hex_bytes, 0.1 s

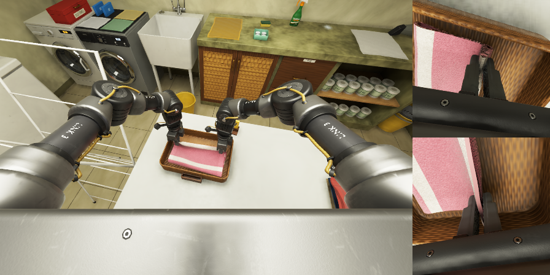R 81 737 376, -3 99 -13, 20 14 97, 8. L -163 737 427, -2 99 -13, 20 14 97, 8. Base. Head 0 58. Camera 791, 0 85 53, 100 0 0

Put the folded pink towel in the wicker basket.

7F8826822800800800F3480482E81B800800800F6A800800800800800
